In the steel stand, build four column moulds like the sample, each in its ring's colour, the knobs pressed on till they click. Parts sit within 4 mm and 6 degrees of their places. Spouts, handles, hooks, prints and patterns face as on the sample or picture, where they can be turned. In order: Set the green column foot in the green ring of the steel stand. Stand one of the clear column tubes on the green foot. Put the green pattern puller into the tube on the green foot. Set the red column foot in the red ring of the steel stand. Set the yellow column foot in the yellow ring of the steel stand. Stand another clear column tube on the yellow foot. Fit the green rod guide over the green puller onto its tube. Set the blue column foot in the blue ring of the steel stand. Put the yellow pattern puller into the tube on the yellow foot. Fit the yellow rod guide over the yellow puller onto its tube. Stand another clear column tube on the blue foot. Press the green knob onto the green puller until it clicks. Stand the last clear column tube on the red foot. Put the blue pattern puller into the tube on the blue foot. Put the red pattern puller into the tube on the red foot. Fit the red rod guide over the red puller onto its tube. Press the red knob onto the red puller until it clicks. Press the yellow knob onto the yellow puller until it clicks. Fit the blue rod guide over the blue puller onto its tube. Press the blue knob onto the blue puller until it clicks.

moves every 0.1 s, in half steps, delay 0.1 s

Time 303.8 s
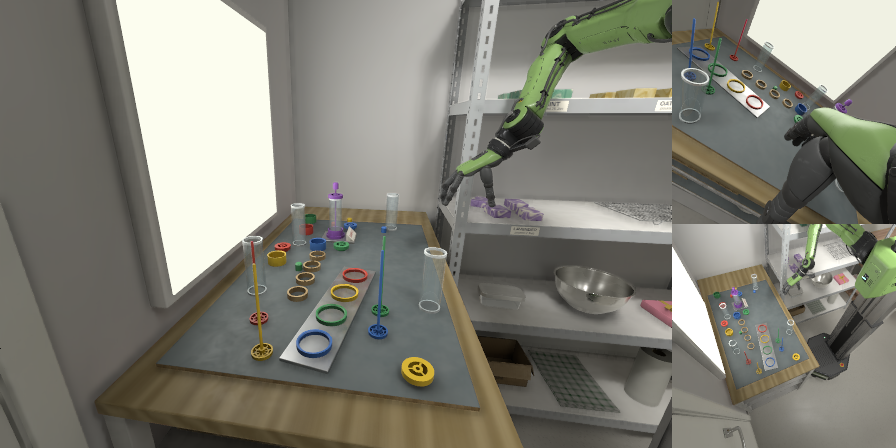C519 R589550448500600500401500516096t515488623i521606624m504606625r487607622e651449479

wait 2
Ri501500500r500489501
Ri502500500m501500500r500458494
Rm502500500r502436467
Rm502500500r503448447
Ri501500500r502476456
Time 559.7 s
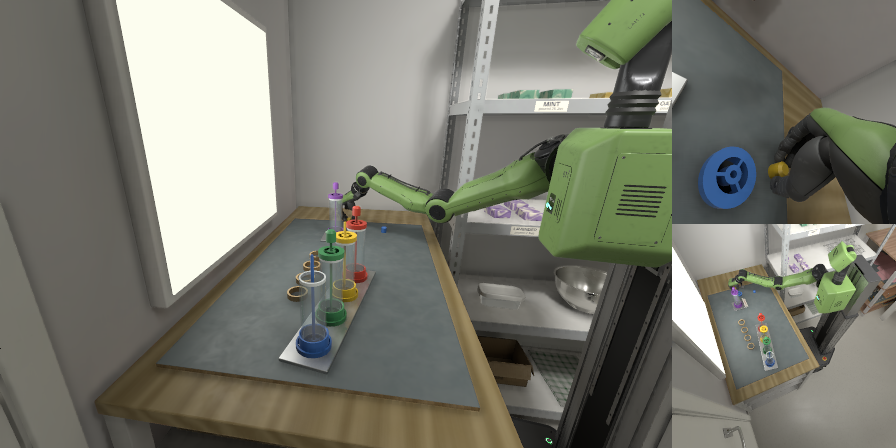C519 R512595550517596524418500557017t515530624i523562625m507563625r490540566e586564489

Rt500499500i500496500m500496500
Rt499500500i501500500m499500500
Rt500507498i500498499m500499499r500500499
Rt501514496i499496498m500497498r500500497
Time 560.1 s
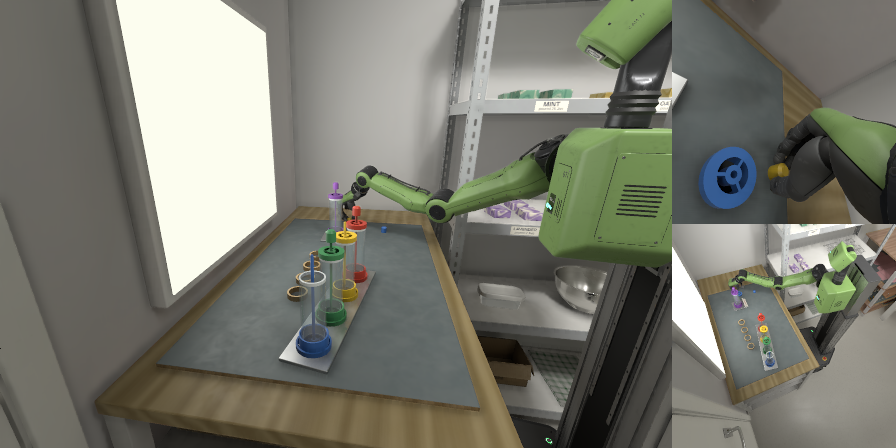C519 R512595550517596524418500557016t515530624i524560625m506562625r490541566e586564489

Rt502517495i498493498m500494497
Rt502514496m499493497r500500497
Ri499492498r500500497
R500494500r500500497
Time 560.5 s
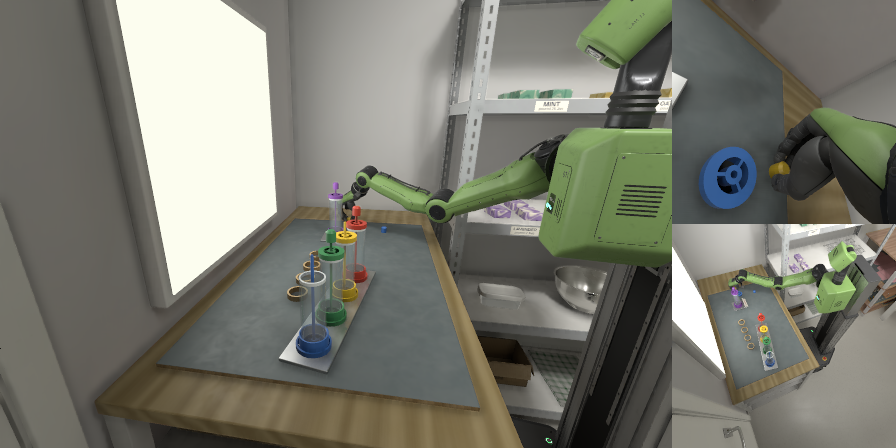C519 R512595550517596524418500557013t515533624i524560625m506562625r490541562e586564489

R496468497r500500497
R487438491500496500500r500500497
R472422478502490500500
R456422464502484502500r500501497
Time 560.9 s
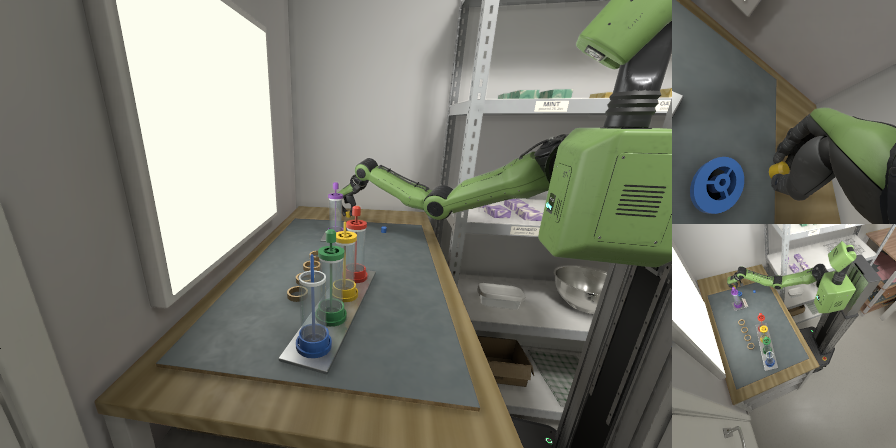C519 R509584548516596525416500554013t515533624i524559625m506561625r490541559e582560489

R444426456500480502500
R439432451500478502500
R438436446502476502500r500501499
R440438443504476503500
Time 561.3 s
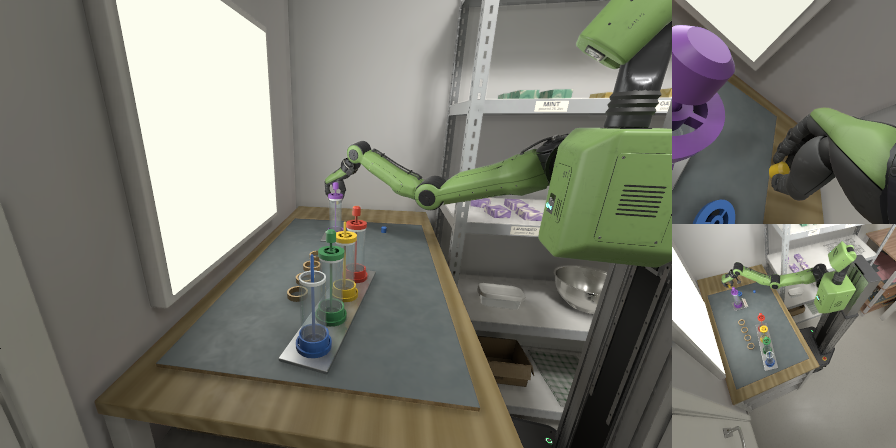C519 R496569538510596528408498540012t515533624i524559625m506561625r490542557e573551484

R445436440501478504500
R452436433502480502500
R462434427500480500500
R471436423500480500500
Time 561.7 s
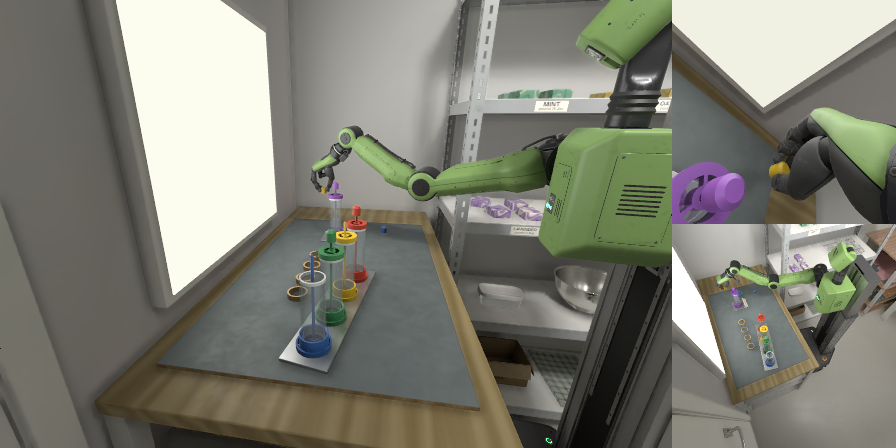C519 R486555524504595530403496524012t515533624i524559625m506561625r490542556e566543478

R480436420500482500500
R490438418498482498500
R497440414498482498500
R500448412498482498500
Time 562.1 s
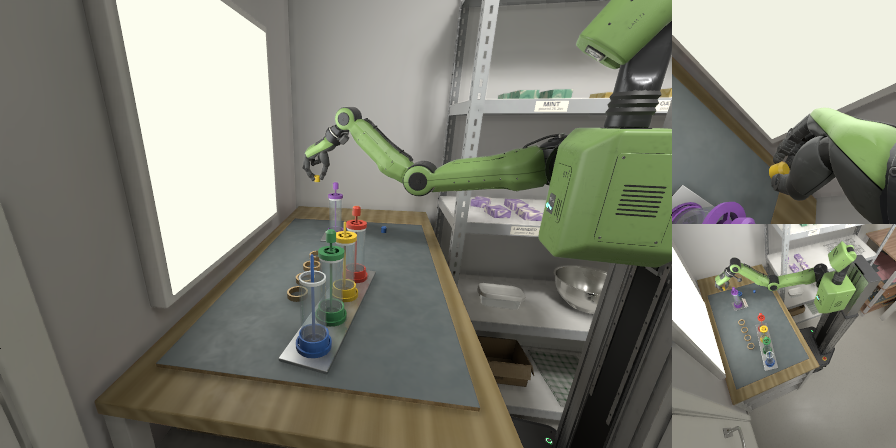C519 R483541506500595530401497510012t515533624i524559625m506561625r490542556e561538471

R501474414499482496500
R502500423499484496500
R501510453498490498500
R499504484
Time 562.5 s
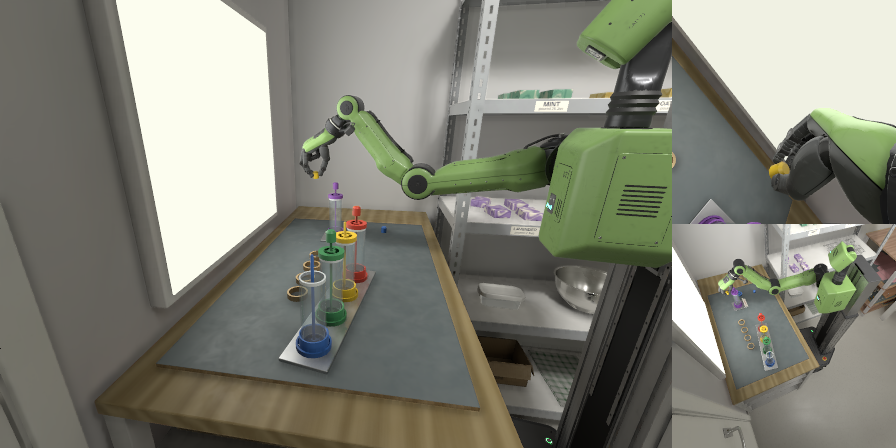C519 R483538490499596530400499499012t515533624i524559625m506561625r490542556e559540464

hold
hold
B499500499
B491500489
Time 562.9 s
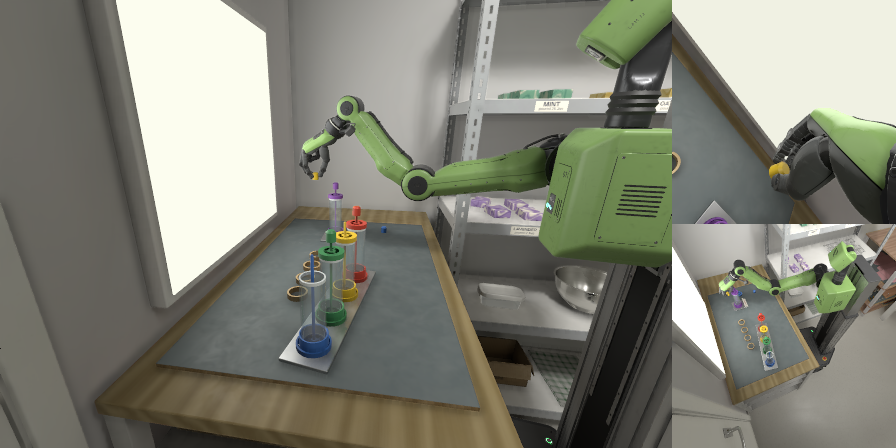C519 R483539490499596529400499499012t515533624i524559625m506561625r490542556e559540464

B476501471
R508496500500500500500 B461502449
R516490503 B454503437
B455503439
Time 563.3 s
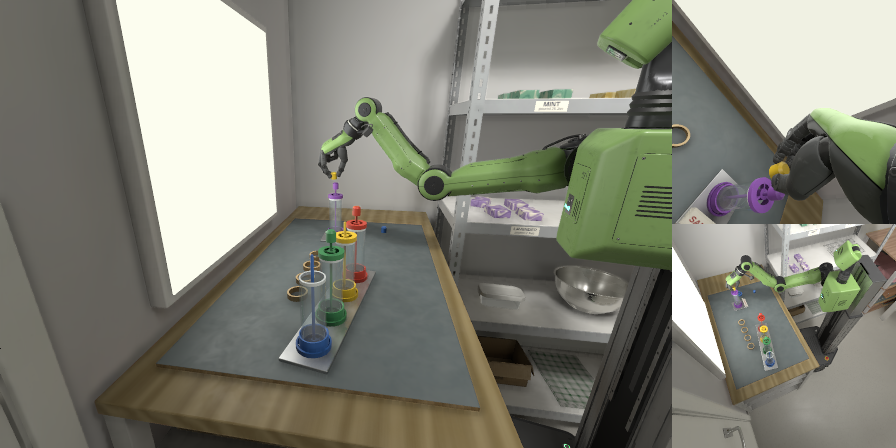C519 R509538502503596529400500510012t515533624i524559625m506561625r490542556e581540467

B464503450
B479502468
B493502491
R492506500 B495502514
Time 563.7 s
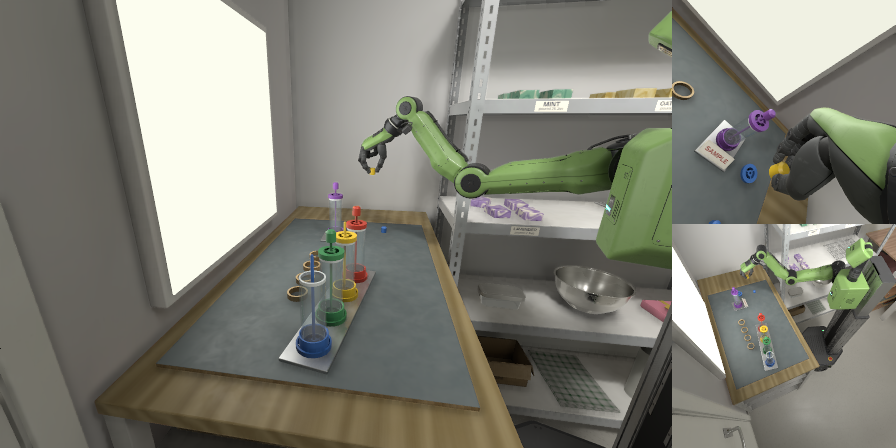C519 R531538511505596529402499519012t515533624i524559625m506561625r490542556e598540470

B489501533
R501496494t500513496i498492497m501494498r500501499 B483501547
R506492493 B478500557
B475500565
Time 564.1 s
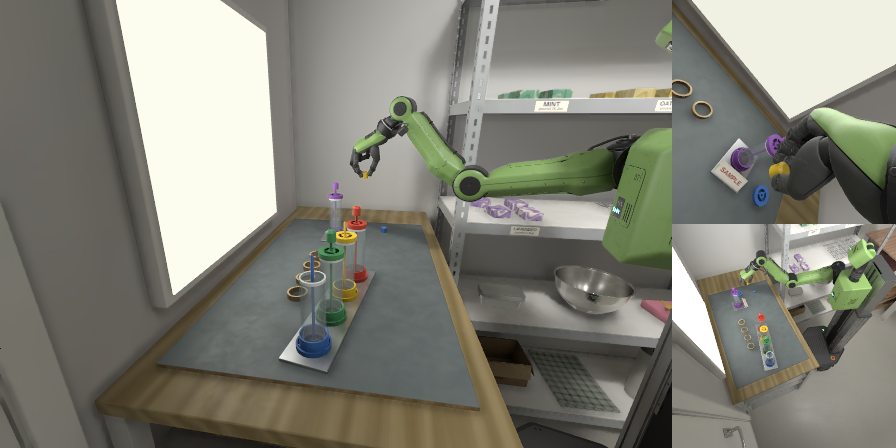C519 R520538489501596529400500506012t514533624i524559625m507562625r490543555e593540458

R498502502 B473500569
B473500570
B474500569
Rt503513496m499493497 B477500562
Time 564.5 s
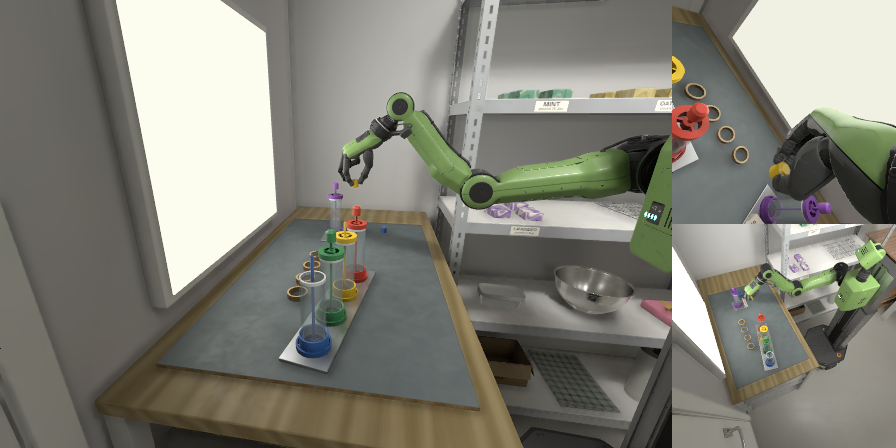C519 R512538453496596529401500486012t514533624i524558625m507562625r490543555e590540437

B481500552
B487500539
R500502502 B492501523
hold
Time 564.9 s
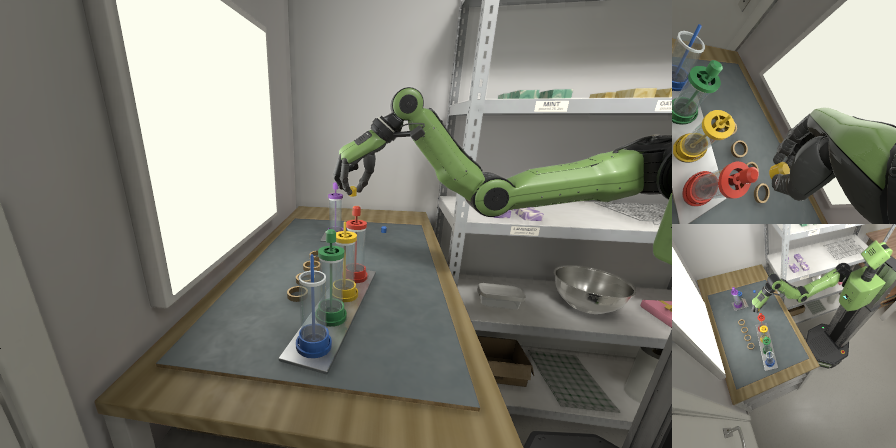C519 R511538431492596528404500474012t514533624i524558625m506562625r490543555e590540425

R499500504
R500500502
hold
hold
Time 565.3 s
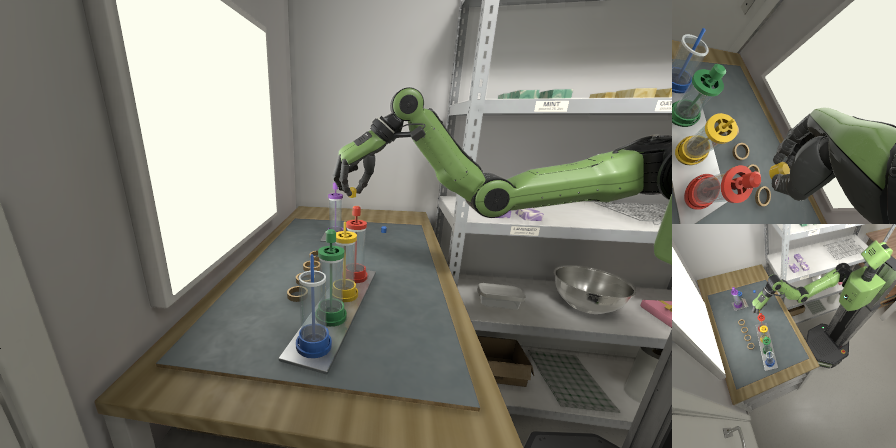C519 R510539432492596528403500474012t514533624i524558625m506562625r490543555e590540425

hold
hold
hold
hold
R494494460500490500500 B500500500
